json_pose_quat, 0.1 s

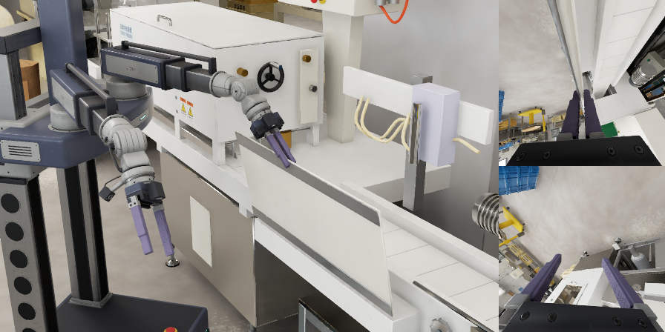R 538 -701 1009, 44 -47 -77, 11 87 -47, 80. L 690 -187 1028, 61 -39 -69, 69 69 22, 7. Camera 1090 -1864 1664, -27 90 -35, 96 28 -2
{"right": {"position": [0.538, -0.701, 1.009], "rotation": [0.231, -0.001, 0.940, -0.251], "gripper": 0.080}, "left": {"position": [0.690, -0.187, 1.028], "rotation": [0.392, 0.388, 0.833, -0.053], "gripper": 0.007}}

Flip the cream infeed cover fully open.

{"right": {"position": [0.537, -0.702, 1.009], "rotation": [0.232, -0.001, 0.940, -0.251]}, "left": {"position": [0.663, -0.215, 1.018], "rotation": [0.367, 0.408, 0.836, 0.024], "gripper": 0.008}}
